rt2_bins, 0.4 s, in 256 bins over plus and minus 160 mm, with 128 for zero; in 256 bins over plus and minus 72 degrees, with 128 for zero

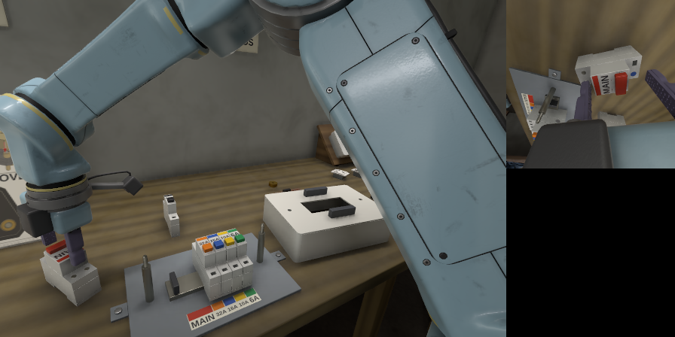R 485 307 73, -1 1 -100, 86 52 0, 72. Camera 106 238 333, 81 -48 -35, -49 -87 6

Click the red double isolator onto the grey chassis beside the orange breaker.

0 130 129 120 128 128 128 0
